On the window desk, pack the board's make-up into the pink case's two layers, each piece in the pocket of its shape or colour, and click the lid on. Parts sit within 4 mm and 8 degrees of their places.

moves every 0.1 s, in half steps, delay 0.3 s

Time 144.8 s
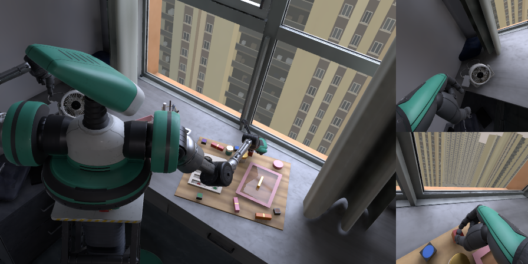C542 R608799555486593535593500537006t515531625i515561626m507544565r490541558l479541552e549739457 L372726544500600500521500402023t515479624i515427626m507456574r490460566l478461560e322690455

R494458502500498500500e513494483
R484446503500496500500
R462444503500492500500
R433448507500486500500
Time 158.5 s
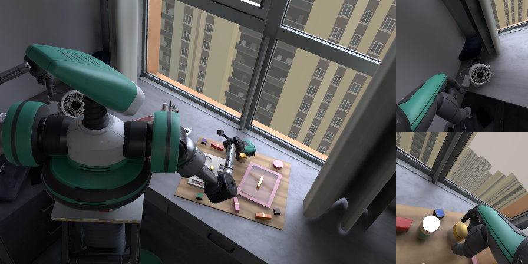C542 R595801545514598512576481563031t515515625i515579626m506544574r490540566l479539560e552740442 L372726544500600500521500402023t515479624i515427626m507456574r490460566l478461560e322690455

Rt500504500i500495500
Rt500501500i500498500
Rt500505499i500494499m500500499r500500498l500500499
Rt500507499i500492499m500500497r500500497l500500497
Rt501509498i501491498l501500497
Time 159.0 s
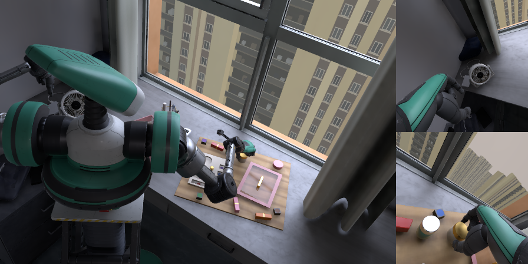C542 R595801545514598512576481563025t515519625i515574626m506544574r490540565l479539559e552740442 L372726544500600500521500402023t515479624i515427626m507456574r490460566l478461560e322690455

Rm500500497r500500497
Rm500500497r500500497l501501498
Rt500508499m500500497l500500498
Rm500500497r500500497l500500498
Rm500500497l500500498
hold
R500496500i500493499m500500497r500501498l500501498
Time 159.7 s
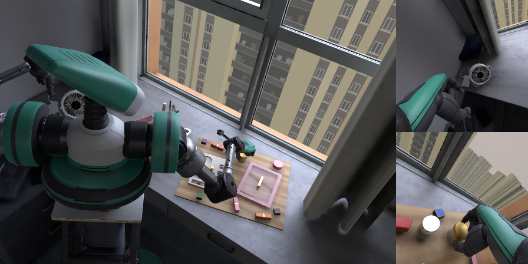C542 R595801545514598512576481563025t515518624i515573625m506544567r490540560l479539554e552740442 L372726544500600500521500402023t515479624i515427626m507456574r490460566l478461560e322690455

R500482500
R498464500
R488446503t501509499m500501500r500501499l500501499
R473438506500498500500e515484489
R447440514500494500500e511490493
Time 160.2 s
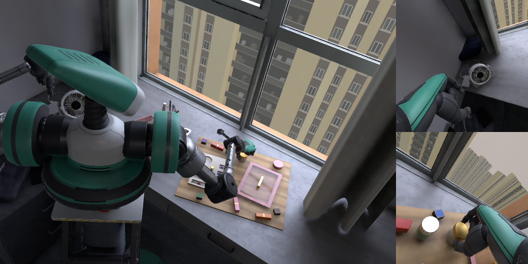C542 R595798545515598512576481563025t515519624i515573625m506544565r490541558l478540552e552739441 L372726544500600500521500402023t515479624i515427626m507456574r490460566l478461560e322690455

R420446520500492500500e500498500
R402458524500490500500e491508507
R394462528500488500500
R391472530498488500500
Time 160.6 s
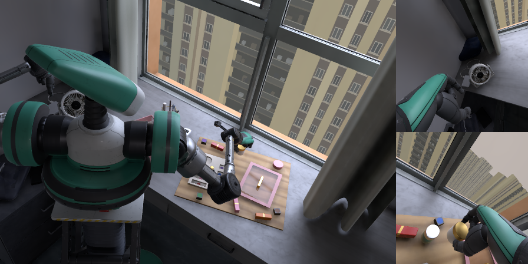C542 R586786547514598513574481565025t515519624i515574625m506545565r490542557l478541552e554737439 L372726544500600500521500402023t515479624i515427626m507456574r490460566l478461560e322690455

R389474530500488502500
R389478530500488502500
R390480528500488500500
R389482530500488500500t499508499i501492499r500501500e473516538
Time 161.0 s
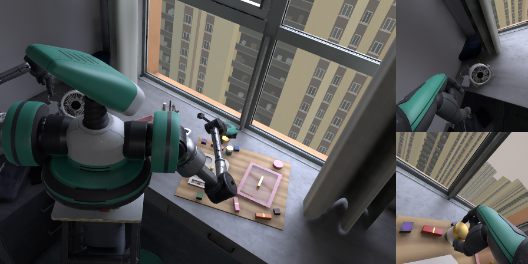C542 R564780553514598514568481571025t515519624i515574625m506545565r490542557l478541552e550740443 L372726544500600500521500402023t515479624i515427626m507456574r490460566l478461560e322690455

R389486530500488500500
R389488530500488502500
R389490530500488502500
R389490530500488500500
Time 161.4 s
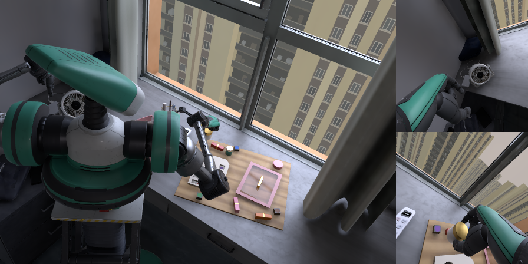C542 R542776559513598515562480576025t514519624i515573625m506545565r490542557l478541552e544744450 L372726544500600500521500402023t515479624i515427626m507456574r490460566l478461560e322690455

R387492529500488500500
R387494529500488500500e450510548
R387496529500488502500e448506548
R389498530500488502500e444504546
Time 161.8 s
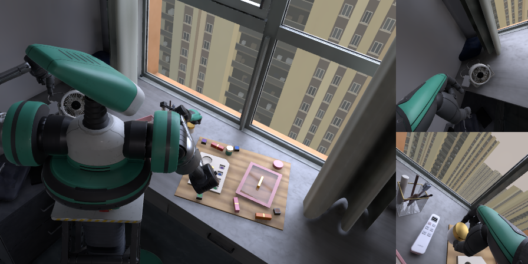C542 R519774565511598516556481581025t514519625i515573625m506545565r490542557l478541552e534748459 L372726544500600500521500402023t515479624i515427626m507456574r490460566l478461560e322690455

R389498530500488502500e440502546
R390502528500488500500
R390506528500488500500
R396510526500488500500t501509499
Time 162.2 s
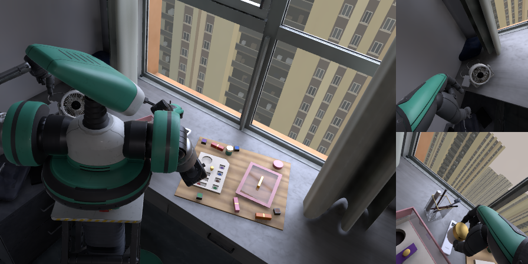C542 R496774570509598516549481585025t514519625i515573625m506545565r490542557l478541552e523749469 L372726544500600500521500402023t515479624i515427626m507456574r490460566l478461560e322690455

R410516525502490502500e465482541
R436526517502492502500e491478537
R465536511e506480529
R486554503e501494508
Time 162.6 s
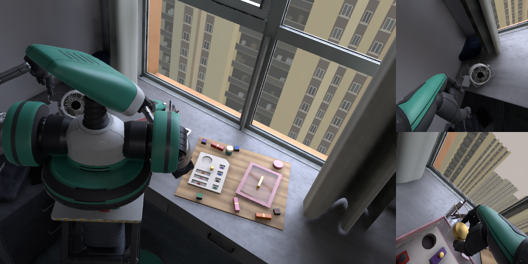C542 R475776576508598517542481589025t514519625i515573625m506545565r490542557l478541552e512747477 L372726544500600500521500402023t515479624i515427626m507456574r490460566l478461560e322690455

R496566500e496504498
R500566498
R502550498500500500500
R500526500
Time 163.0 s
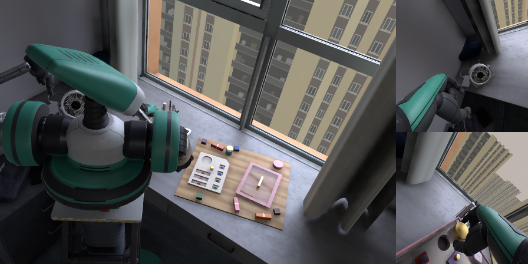C542 R470786577508598517540481589025t514519625i515573625m506545565r490542557l478541552e512745480 L372726544500600500521500402023t515479624i515427626m507456574r490460566l478461560e322689455

R500510500
hold
hold
R500502498
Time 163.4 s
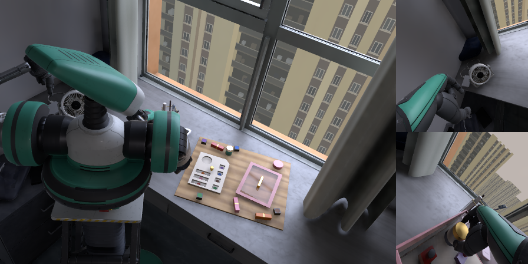C542 R470793577508598517540481589025t514519625i515573625m506545565r490542557l478541552e511746479 L372726544500600500521500402023t515479624i515427626m507456574r490460566l478461560e322690455

R500506498498500502500
R498510498
R500512500
R500512500
R500512500
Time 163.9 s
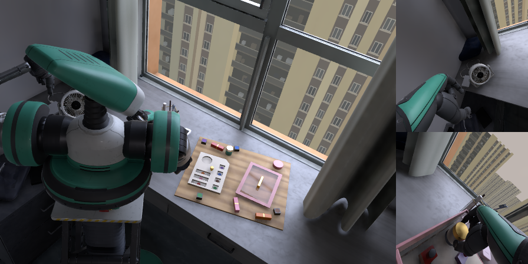C542 R470794577507598517541482590025t514519625i515573625m506545565r490542557l478541552e510746479 L372726544500600500521500402023t515479624i515427626m507456574r490460566l478461560e322690455

R500514500
R500518498
R500516498
R498512500
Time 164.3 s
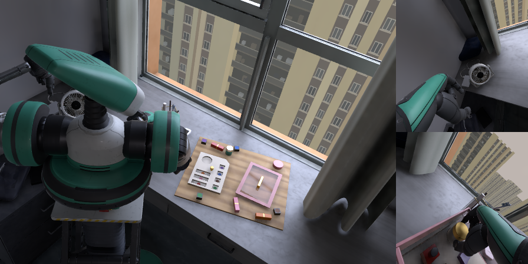C542 R470796577507598517541482590025t514519625i515573625m506545565r490542557l478541552e510746479 L372726544500600500521500402023t515479624i515427626m507456574r490460566l478461560e322690455

hold
hold
Rt503508499
R502502500
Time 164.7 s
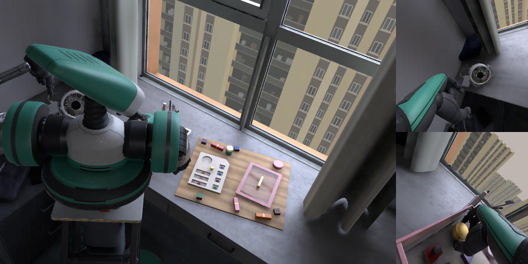C542 R470799577507598517540482590025t514519625i515573625m506545565r490542557l478541552e509746479 L372726544500600500521500402023t515479624i515427626m507456574r490460566l478461560e322690455

hold
Rt501504500i500496500
Rt499500500i500501500
Rt499499500
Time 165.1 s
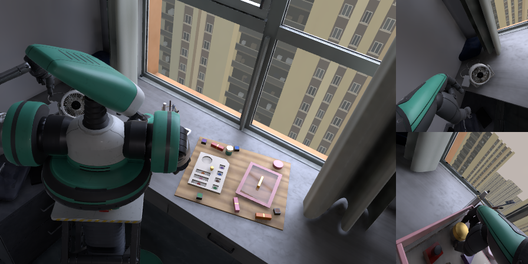C542 R470799577507598516540482590025t514519625i515574625m506545565r490542557l478541552e509746479 L372726544500600500521500402023t515479624i515427626m507456574r490460566l478461560e322690455

Rt499498500i500501500
Rt499497500i500501500
Rt500496500i500502500
Rt500494500i500504500
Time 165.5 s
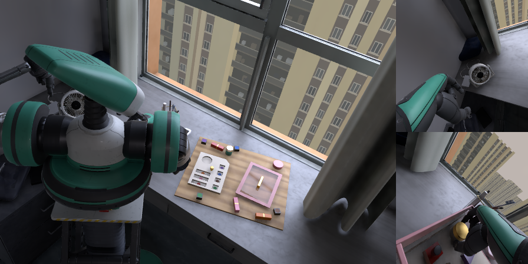C542 R470799577507598516540482590027t514518625i515576625m506545565r490542557l478541552e509746479 L372726544500600500521500402023t515479624i515427626m507456574r490460566l478461560e322690455

Rt500493500i500503500
Rt500493500
Rt499493500
hold
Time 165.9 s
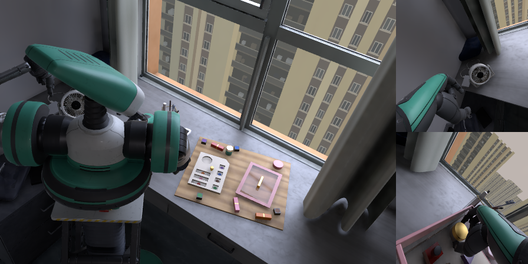C542 R470799577507598517541482590031t514516624i514579626m506545565r490542557l478541552e509746479 L372726544500600500521500402023t515479624i515427626m507456574r490460566l478461560e322690455

hold
Rt500495500
hold
R500494498
R500476498
R500452500t500499500m500500501r500499501l500499501
R500432500t501504500m500499505r500500503l501498503
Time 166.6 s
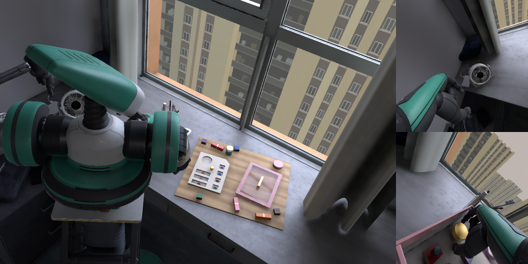C542 R470799577507598516541482590036t514511624i514579626m506545565r490542557l478541552e509746479 L372726544500600500521500402023t515479624i515427626m507456574r490460566l478461560e322690455

R504428498m500500506r500500504l501498506
R512440497t501504500m500500506r500499503e519492508
R533456494498502500500m500500505r500500502
R559468489496504500500m500499503r500500502l500500502
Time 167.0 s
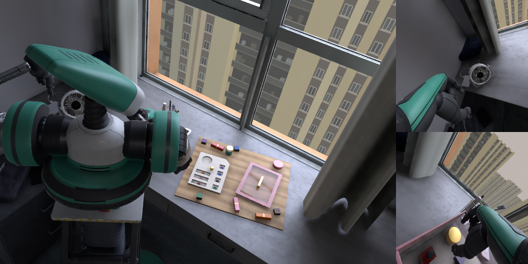C542 R470787577507598517541482590035t514512624i514579626m506544569r490542560l479539555e511746479 L372726544500600500521500402023t515479624i515427626m507456574r490460566l478461560e322690455

R583476484496506502500r500500502l500500502
R600482480496508502500m500500501
R608488478496508502500r499500502
R610492476496508502500e571490465
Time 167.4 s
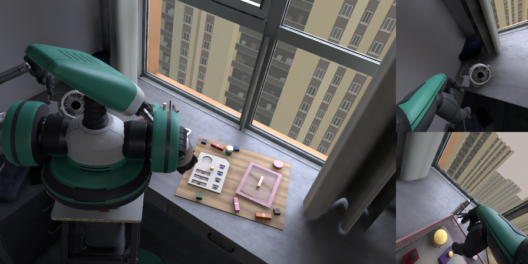C542 R480780575507599515543484589033t515514624i514579626m506544574r490542563l479539559e519745477 L372726544500600500521500402023t515479624i515427626m507456574r490460566l478461560e322690455

R612494479494508502500r500499501
R612496479494508502500r500499501
R610500478496508504500
R610502478496508504500
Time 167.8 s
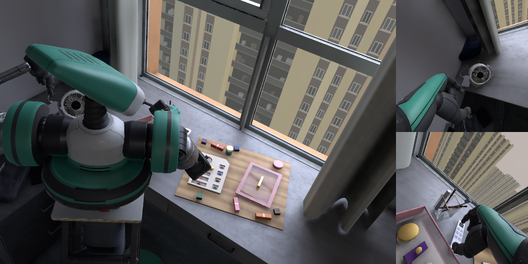C542 R502778570506599512548487587033t515514624i515580626m506544574r490541565l479539559e533744470 L372726544500600500521500402023t515479624i515427626m507456574r490460566l478461560e322689455

R610504478496508502500r500500501
R610504478496508502500e555472466
R610508476494508502500
R610508478496508502500
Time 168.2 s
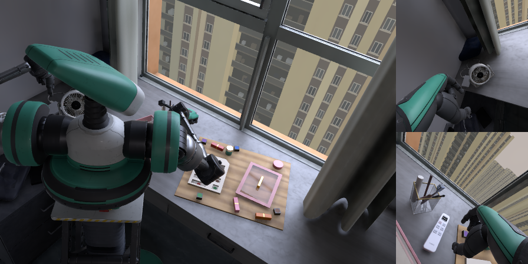C542 R525779566504600508553491584033t515514624i515580626m506544574r490540566l479539559e544740463 L372726544500600500521500402023t515479624i515427626m507456574r490460566l478461560e322689455

R610512478496508502500
R610514478496508504500
R610518478496508504500
R608520478496508502500
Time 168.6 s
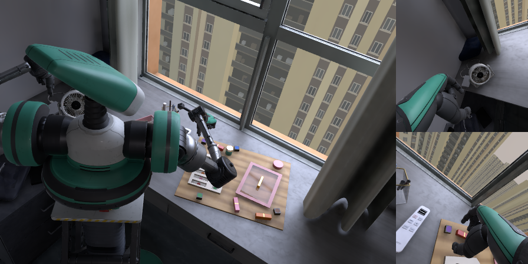C542 R547781562503600505557494582033t515514624i515580626m506544574r490540566l479539559e554735456 L372726544500600500521500402023t515479624i515427626m507456574r490460566l478461560e322689455

R602526480496508502500
R592532483496506502500
R571536485498504502500
R547536490
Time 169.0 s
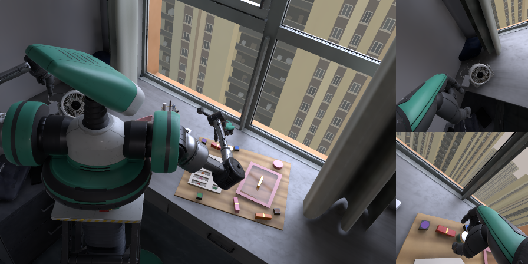C542 R568785557501600501562498579033t515514624i515580626m506544574r490540566l479539559e559731452 L372726544500600500521500402023t515479624i515427626m507456574r490460566l478461560e322689455

R523528494500502500500e500500502
R508514499e502498502
hold
hold
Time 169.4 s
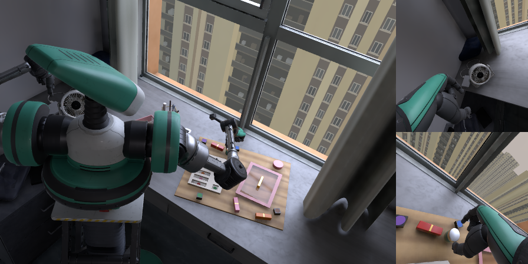C542 R579793555500600500563500577033t515514624i515580626m506544574r490540566l479539559e559730452 L372726544500600500521500402023t515479624i515427626m507456574r490460566l478461560e322689455

hold
R494512498t500502500i500498500
R492524497t501504500i501495500m500500499r500500499
R492534497t500502500i500498500m500499500r500499500
R498530500m500499500r500499500
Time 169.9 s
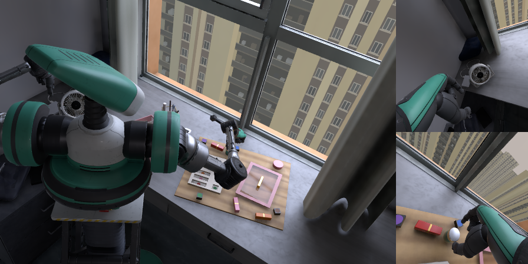C542 R580793555500600500564500577033t515514624i515580626m506544574r490540566l479539559e559730452 L372726544500600500521500402023t515479624i515427626m507456574r490460566l478461560e322690455

R500520500m500500501r500500501
Ri500501500
Rr500501500
hold
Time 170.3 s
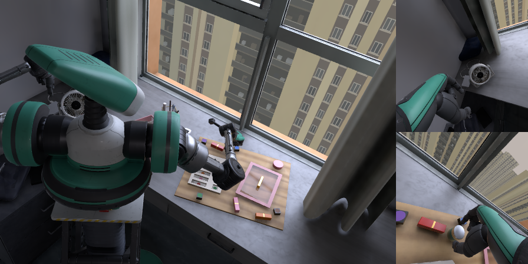C542 R578799555500600500564500577028t515516624i515577626m506543574r490540566l479539559e557732452 L372726544500600500521500402023t515479624i515427626m507456574r490460566l478461560e322690455

hold
Rt500505500i500494500
hold
Ri500494500
Rt500504500i500494500
R500500500t500504500i500494500
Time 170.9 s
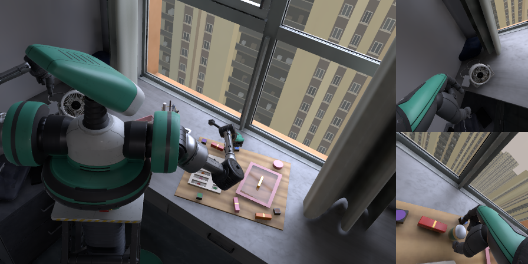C542 R578799555500600500564500577026t515518624i515575626m506543575r490540566l479539559e557732452 L372726544500600500521500402023t515479624i515427626m507456574r490460566l478461560e322690455

Rt500504500i500494500
Rt500501499i500497499m500500499
Rt501506499i501493498m500500498r500500498l500500499
Rt501507499i501492498m500500497r500500497l501500497
